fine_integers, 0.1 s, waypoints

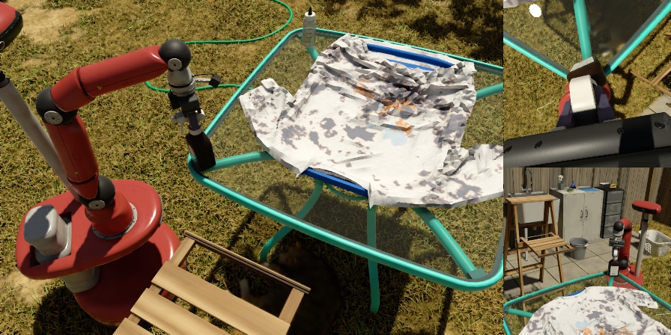R 427 -65 879, 1 0 -100, 7 -100 0, 24. Camera 413 -899 1633, 13 63 -77, 96 -28 -7
42705,-6472,87910,31384,1063,157,2438

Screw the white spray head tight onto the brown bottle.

42913,-6442,85890,30143,-8995,10,20
